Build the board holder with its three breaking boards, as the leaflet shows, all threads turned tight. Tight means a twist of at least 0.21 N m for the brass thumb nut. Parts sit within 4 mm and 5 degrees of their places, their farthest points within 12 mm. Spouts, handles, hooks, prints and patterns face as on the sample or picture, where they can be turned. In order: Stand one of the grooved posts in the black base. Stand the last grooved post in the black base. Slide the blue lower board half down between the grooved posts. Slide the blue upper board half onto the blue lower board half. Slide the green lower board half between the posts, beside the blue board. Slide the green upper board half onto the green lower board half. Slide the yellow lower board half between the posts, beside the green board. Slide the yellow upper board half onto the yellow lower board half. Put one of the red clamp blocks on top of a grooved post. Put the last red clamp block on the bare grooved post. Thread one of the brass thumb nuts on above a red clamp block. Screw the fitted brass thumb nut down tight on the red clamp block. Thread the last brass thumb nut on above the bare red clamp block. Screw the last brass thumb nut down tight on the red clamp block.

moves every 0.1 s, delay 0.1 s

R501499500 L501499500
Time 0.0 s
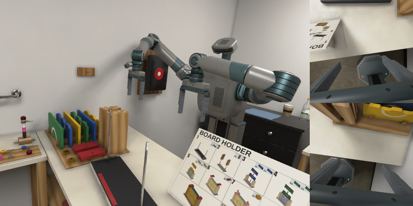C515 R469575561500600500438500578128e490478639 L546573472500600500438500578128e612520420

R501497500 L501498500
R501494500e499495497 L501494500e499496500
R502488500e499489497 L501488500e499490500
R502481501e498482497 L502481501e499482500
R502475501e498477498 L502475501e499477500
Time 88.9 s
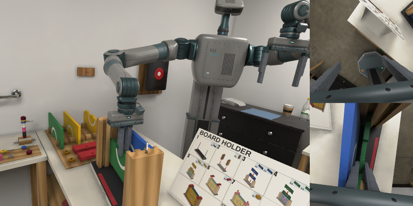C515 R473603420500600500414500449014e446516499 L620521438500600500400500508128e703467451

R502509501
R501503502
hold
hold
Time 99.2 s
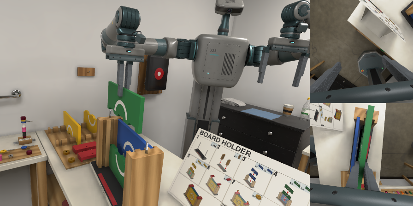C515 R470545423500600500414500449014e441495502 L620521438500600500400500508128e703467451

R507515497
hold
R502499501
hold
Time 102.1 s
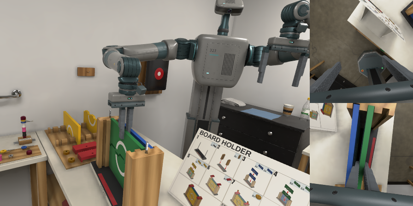C515 R473585420500600500414500449014e443509500 L620521438500600500400500508128e703467451

hold
hold
hold
R501498501
hold
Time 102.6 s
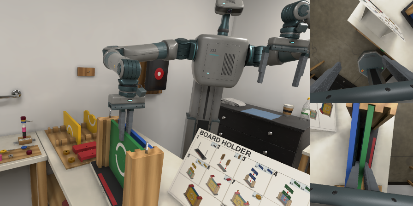C515 R473586420500600500414500449014e444510500 L620521438500600500400500508128e703467451

hold
hold
R501499501500500500510
R501499501500500500508
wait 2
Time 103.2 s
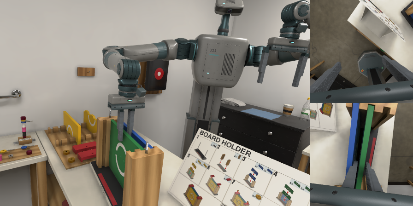C515 R473586420500600500414500449022e444510500 L620521438500600500400500508128e703467451

R501495501
R501485502
R501470503
R499453505
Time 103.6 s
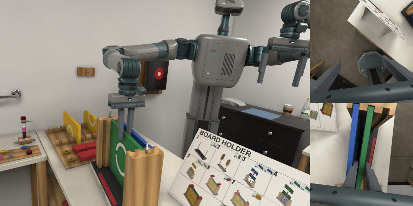C515 R473584420500600500414500449022e444510500 L620521438500600500400500508128e703467451

R495444512
R487447527500499500500
R478459543
R471476556500498500500
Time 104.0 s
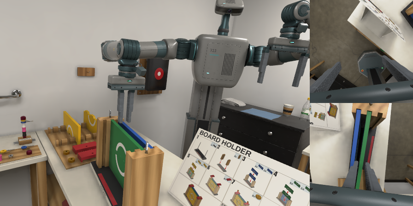C515 R470567425500600500414500449022e441504504 L620521438500600500400500508128e703467451

R467488562500498500500
R466496564
R466498565501498500500
R466499564501498500500
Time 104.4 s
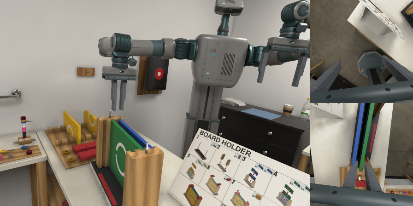C515 R460563445500600499415499447022e432499523 L620520438500600500400500508128e703467451

R466502564501498500510
R466505564501498500500
R466509565500498500500
R466512564500498500500
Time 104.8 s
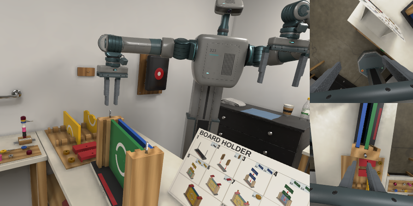C515 R448565466500600500416500445032e428493546 L620521438500600500400500508128e703467451

R466514563e501480562
R467516563501498500500e505481559
R467516562e508480556
R467517563500498500500e511478554
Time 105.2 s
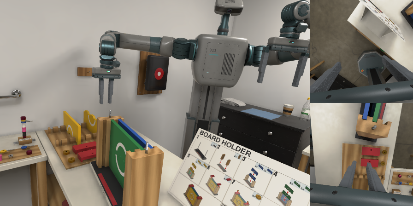C515 R439569484500600500417499444032e428486568 L620520438500600500400500508128e703467451

R467517563500498500500e513478551
R467516563500498500500e514481546
R466516563e515482543
R466516563500498500500e515485538
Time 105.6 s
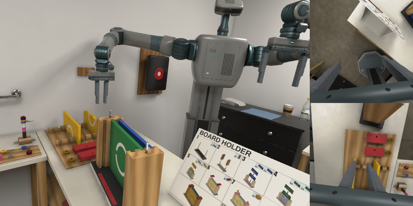C515 R428575505500600500419500442032e433479586 L620521438500600500400500508128e703467451

R466516563e516485537
R467516563500498501500e515490532
R466516563500498501500e515492530
R467516563e514495527
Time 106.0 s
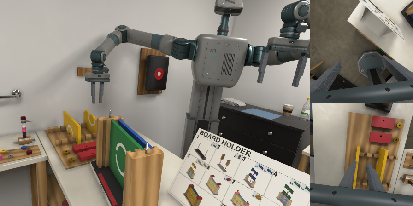C515 R417581526500600500420500440032e439474598 L620520438500600500400500508128e703467451

R469515559500498500500e512498523
R475512549e509500517
R482509535e506501511
R490504520
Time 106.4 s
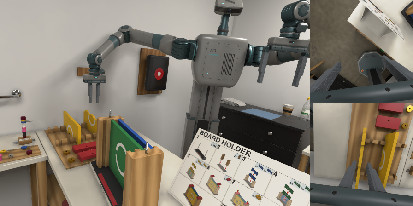C515 R407586545501600499421500438032e443473607 L620520438500600500400500508128e703467451

hold
hold
hold
hold
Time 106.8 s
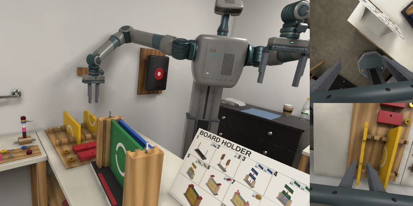C515 R404588550500600500421500438032e444473609 L620521438500600500400500508128e703467451

R501507501
R501517501
R501532501
R501543500
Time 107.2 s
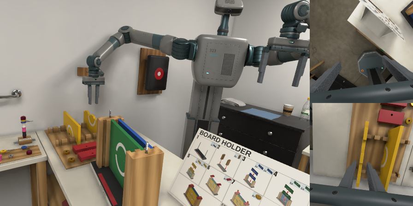C515 R404591550500600500421500438032e444473608 L620520438500600500400500508128e703467451

R501548501
R501546500e487522479
R501538501
R501528501500500501500
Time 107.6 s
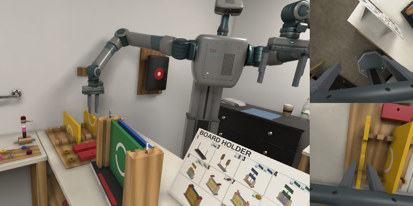C515 R404605550501600500421500438032e439479601 L620521438500600500400500508128e703467451

R501517502
hold
hold
hold
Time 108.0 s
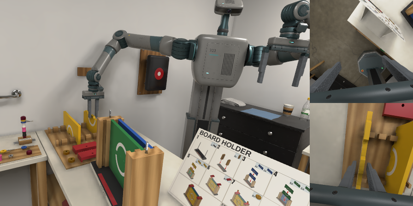C515 R404613550500600500421500438032e437483598 L620521438500600500400500508128e703467451

hold
hold
hold
R501499500
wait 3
R501499501500500500468
hold
hold
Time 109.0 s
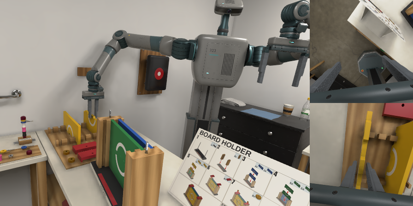C515 R404613550500600500421500438014e437483598 L620521438500600500400500508128e703467451

hold
R501493501
R501483501
R501467501
R502449500
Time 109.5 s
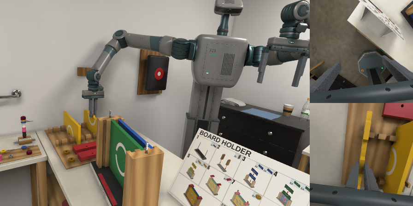C515 R404612550500600500421500438014e438482598 L620521438500600500400500508128e703467451

R504436497e515478525
R506431491
R511433482
R515439471500501500500
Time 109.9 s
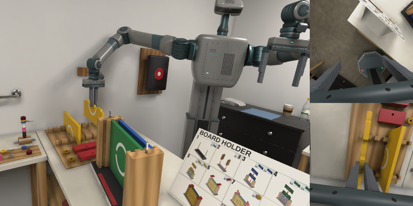C515 R405594549500600500421500438014e442475606 L620520438500600500400500508128e703467451

R519445462
R522450456e496493490
R525452454499501500500e494497487
R525452454499502500500e492500484
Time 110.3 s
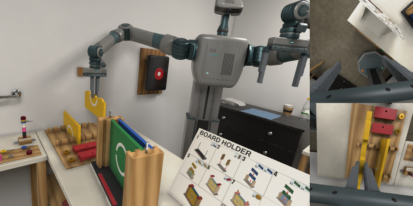C515 R411573535500600501421500439014e443469605 L620521438500600500400500508128e703467451

R525452454
R525452453
R525453453499501500500
R525453453
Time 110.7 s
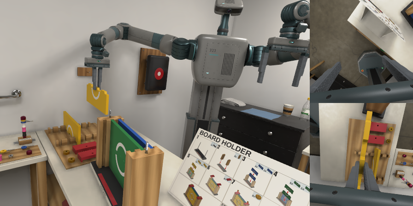C515 R418558519500600501420500440014e440469600 L620520438500600500400500508128e703467451

R525453453499501500500
R526454452499501500500e484514462
R527458450499502500500e482521454
R529464447
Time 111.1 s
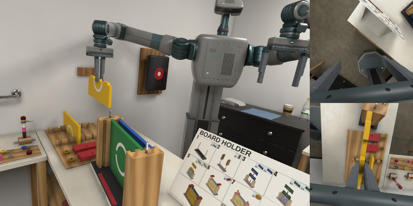C515 R425543503499600500419500442014e435471590 L620521438500600500400500508128e703467451

R530473444
R531482441500502500500
R532490439
R532495439499502499500
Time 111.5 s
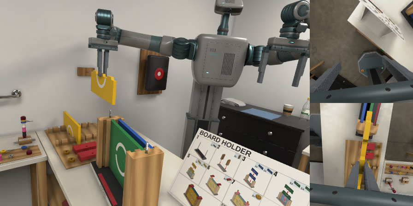C515 R434535484499600501417500443014e429480571 L620521438500600500400500508128e703467451

R533497439
R533497439499502500500
R533497439
R533497438499502500500e516524421
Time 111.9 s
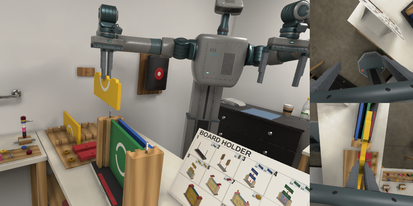C515 R442535466500600500417500445014e428491546 L620521438500600500400500508128e703467451

R533497438e518510429
R533497438499502500500e520497434
R533499439e522489438
R532505440e524487441
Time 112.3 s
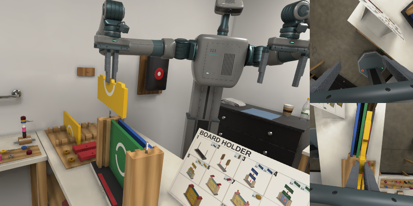C515 R453535442500600501415500447014e432497522 L620521438500600500400500508128e703467451

R530515444499501500500
R527527449499502500500
R522532458
R517532469
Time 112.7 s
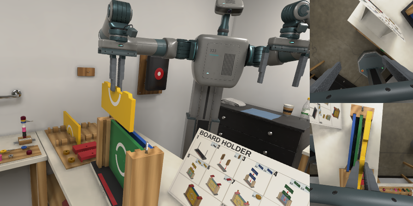C515 R462539425500600500414500448014e440494504 L620521438500600500400500508128e703467451

R511523482
R506512492
hold
hold
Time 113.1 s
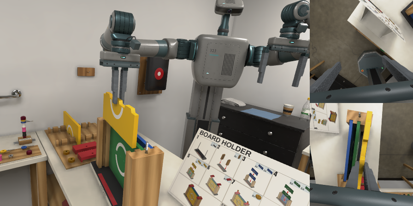C515 R465549416500600500414500449014e444498497 L620521438500600500400500508128e703467451

hold
R502498501
hold
hold
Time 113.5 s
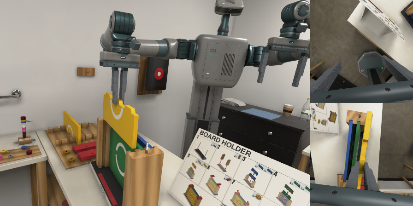C515 R465549416500600500414500449014e444498497 L620521438500600500400500508128e703467451

R502497502
hold
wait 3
R501499501
R501501501
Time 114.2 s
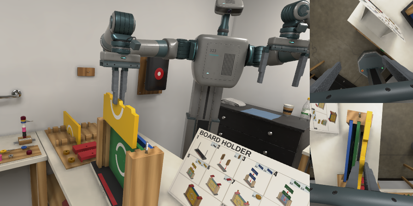C515 R466549416500600500414500449014e444498497 L620521438500600500400500508128e703467451

R501503501
R501503502
R501503502
R501503502
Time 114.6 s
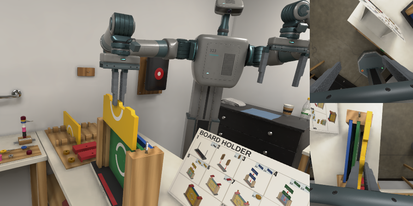C515 R465551416500600500414500449014e444499497 L620521438500600500400500508128e703467451

R502504502
R502504501
hold
hold
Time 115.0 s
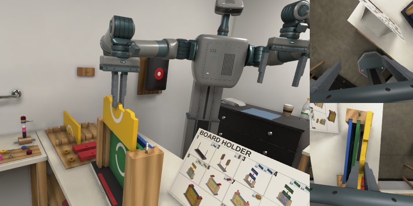C515 R465552416500600500414500449014e444500498 L620521438500600500400500508128e703467451

hold
hold
R501508502
R501520502
R501538502
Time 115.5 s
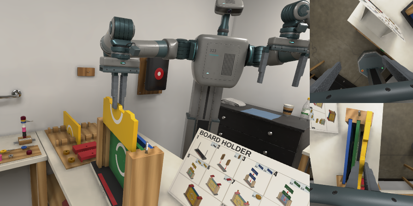C515 R466554416500600500414500449014e444500498 L620521438500600500400500508128e703467451

R501550501
R501557501e504521499
R501560501e505522499
R501561502e507523496
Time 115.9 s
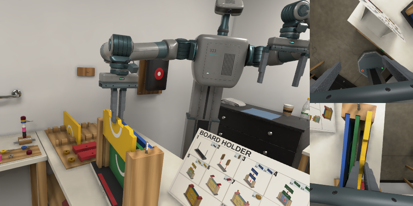C515 R465567416500600500414500449014e444507499 L620521438500600500400500508128e703467451

R501561502e508525497
R502561502e510526495
R501559502e511526494
R501552502
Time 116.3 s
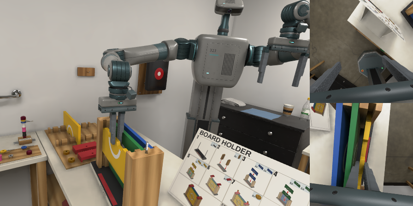C515 R465590415500600500414500449014e446514499 L620521438500600500400500508128e703467451

R501542502
R501529501
R501519502
hold
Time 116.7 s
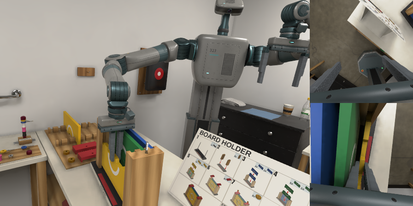C515 R465607416500600500414500449014e448521498 L620521438500600500400500508128e703467451

hold
R501499501
hold
hold
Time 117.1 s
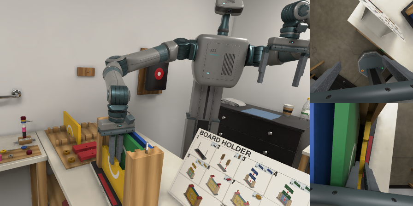C515 R465609416500600500414500449014e449522498 L620520438500600500400500508128e703467451

R501497501
hold
hold
hold
R501499501500500500510
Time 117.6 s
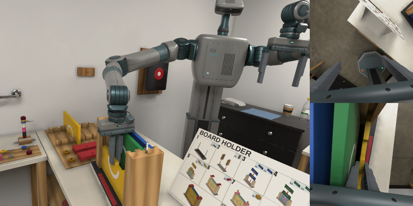C515 R465609416500600500414500449014e449522498 L620521438500600500400500508128e703467451

R501499501500500500504
R501498501
R502491502
R501480502500500501500
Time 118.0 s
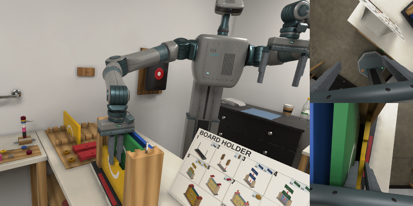C515 R465609416500600500414500449018e449522498 L620521438500600500400500508128e703467451

R501463501
R501447501
R501436501
R501430502
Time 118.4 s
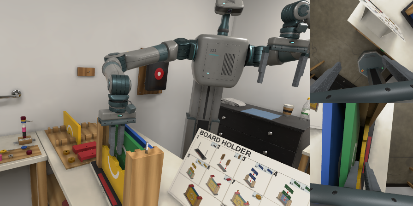C515 R465597415500600500414500449018e447519498 L620521438500600500400500508128e703467451

R500429503
R498429505e494471499
R490438516e489473509
R479451529e482476524
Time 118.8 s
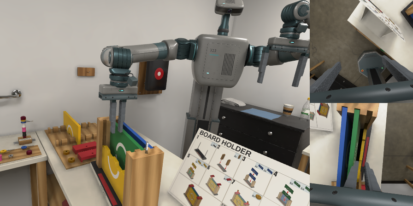C515 R465577416500600499414499449018e444510499 L620521438500600500400500508128e703467451

R468470542500499500500
R461488550500498500500
R458499554
R457505556501498500500
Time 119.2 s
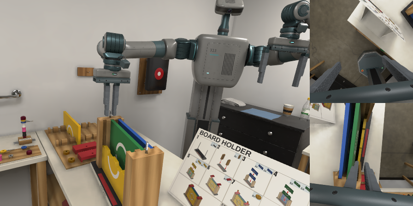C515 R455565429499600499415499448018e437503511 L620521438500600500400500508128e703467451

R457506556501498499500
R457506556501498500514
R457505555500498500500
R457505556500498500500
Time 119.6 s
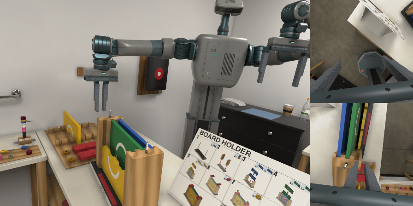C515 R440567448500600500416500446031e430499531 L620521438500600500400500508128e703467451

R456505556500498500500
R457506556500498500500
R457506555500498500500
R457506555
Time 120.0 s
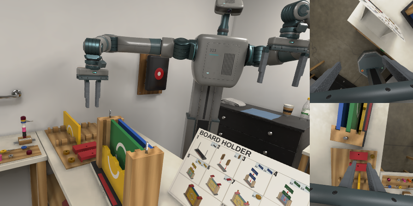C515 R426570466500600499417500444032e428493550 L620520438500600500400500508128e703467451

R456505555500498500500
R456505556e503481541
R456506556500498501500e504484537
R457506556500498501500
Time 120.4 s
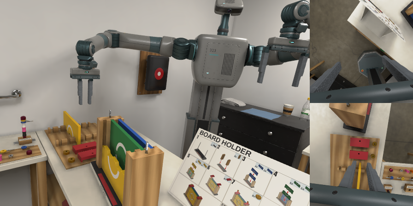C515 R412572485500600499418500442032e428485565 L620521438500600500400500508128e703467451

R457506555
R457506556500498500500
R456505556
R456505556500498500500
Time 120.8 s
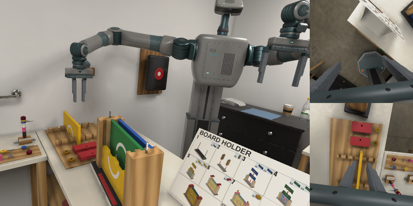C515 R400574501500600499419500441032e430480576 L620520438500600500400500508128e703467451

R457505555
R458506554500498501500
R464504547
R472503536
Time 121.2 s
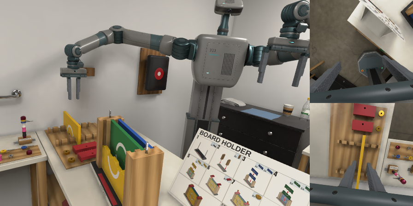C515 R384577521500600499421500439032e432477583 L620521438500600500400500508128e703467451

R483501523501499501500
hold
R498499505
hold
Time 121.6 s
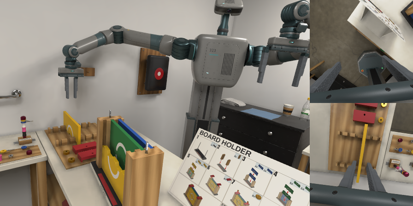C515 R378578529500600500422500438032e433476585 L620521438500600500400500508128e703467451

hold
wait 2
R501509501
R501521501
R501538500
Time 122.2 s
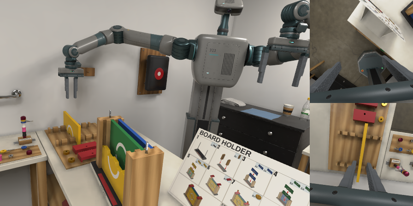C515 R378578529500600500422500438032e433477585 L620520438500600500400500508128e703467451

R501551500
R501560500
R500562501
R501557502
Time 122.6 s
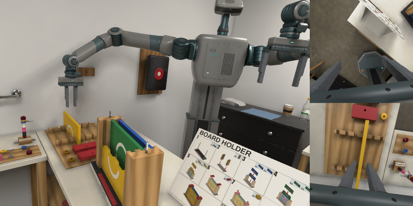C515 R378594528500600500422500438032e431481579 L620521438500600500400500508128e703467451

R501549502
R501539502
R501531501
R500519501
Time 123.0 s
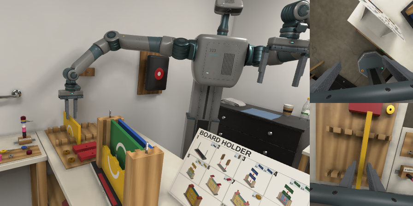C515 R378612529500600500422500438032e429488569 L620521438500600500400500508128e703467451

R501509501
hold
hold
hold
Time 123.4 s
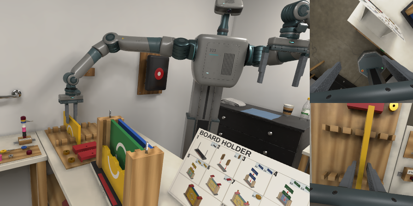C515 R378617529500600500422500438032e428491566 L620521438500600500400500508128e703467451

hold
hold
hold
R500498500
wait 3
